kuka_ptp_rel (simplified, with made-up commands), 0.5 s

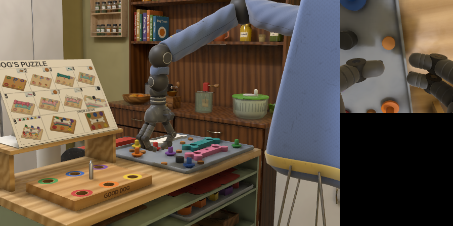R joints 107 30 -123 107 -62 7 90, 730 -142 945, 0 0 -100, 25 97 0, 32, tips 0 -28 158, 15 27 160, -15 27 160. Torso joints 767. Base. Camera -244 1116 1338, 58 -80 -15, -81 -59 1

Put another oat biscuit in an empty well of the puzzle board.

PTP_REL {A1 -0.60, A2 -0.94, A3 -2.22, A4 -14.88, A5 0.24, A6 6.05, A7 -12.14}
GRIP(32.5)
